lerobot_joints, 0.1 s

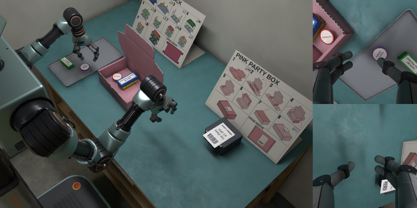R joints 17 -5 113 -2 -114 0, 524 -207 167, 29 5 -96, 96 -1 29, 40, tips 0 -29 145, 12 28 146, -12 28 146. L joints 15 25 102 34 -110 -39, 490 332 112, 8 -11 -99, -67 73 -14, 50, tips 0 34 145, 12 -33 146, -12 -33 147. Torso joints 755. Base. Camera -4 -785 1231, 40 47 -79, 77 -64 0
{"right_j1.pos": 17.3, "right_j2.pos": -4.9, "right_j3.pos": 113.4, "right_j4.pos": -2.3, "right_j5.pos": -113.6, "right_j6.pos": -0.1, "right_grip.pos": 32, "right_thumb_x.pos": 0.0, "right_thumb_y.pos": -29.1, "right_thumb_z.pos": 145.4, "right_index_x.pos": 11.5, "right_index_y.pos": 27.6, "right_index_z.pos": 146.4, "right_middle_x.pos": -11.5, "right_middle_y.pos": 27.9, "right_middle_z.pos": 146.2, "left_j1.pos": 14.8, "left_j2.pos": 25.2, "left_j3.pos": 102.3, "left_j4.pos": 33.6, "left_j5.pos": -110.2, "left_j6.pos": -39.4, "left_grip.pos": 39, "left_thumb_x.pos": 0.0, "left_thumb_y.pos": 34.0, "left_thumb_z.pos": 145.4, "left_index_x.pos": 11.5, "left_index_y.pos": -32.8, "left_index_z.pos": 146.5, "left_middle_x.pos": -11.5, "left_middle_y.pos": -32.7, "left_middle_z.pos": 146.6, "t1.pos": 755.5, "forward.pos": 0.0, "left.pos": 0.0, "turn_left.pos": 0.0}

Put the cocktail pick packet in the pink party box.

{"right_j1.pos": 17.3, "right_j2.pos": -5.0, "right_j3.pos": 113.5, "right_j4.pos": -2.5, "right_j5.pos": -113.6, "right_j6.pos": -0.2, "right_grip.pos": 32, "right_thumb_x.pos": 0.0, "right_thumb_y.pos": -29.4, "right_thumb_z.pos": 145.4, "right_index_x.pos": 11.5, "right_index_y.pos": 27.6, "right_index_z.pos": 146.4, "right_middle_x.pos": -11.5, "right_middle_y.pos": 27.8, "right_middle_z.pos": 146.3, "left_j1.pos": 10.0, "left_j2.pos": 40.1, "left_j3.pos": 97.9, "left_j4.pos": 53.7, "left_j5.pos": -102.7, "left_j6.pos": -19.2, "left_grip.pos": 40, "left_thumb_x.pos": 0.0, "left_thumb_y.pos": 33.8, "left_thumb_z.pos": 145.4, "left_index_x.pos": 11.5, "left_index_y.pos": -33.0, "left_index_z.pos": 146.5, "left_middle_x.pos": -11.5, "left_middle_y.pos": -33.0, "left_middle_z.pos": 146.6, "t1.pos": 755.5, "forward.pos": -0.1, "left.pos": 0.0, "turn_left.pos": 0.0}
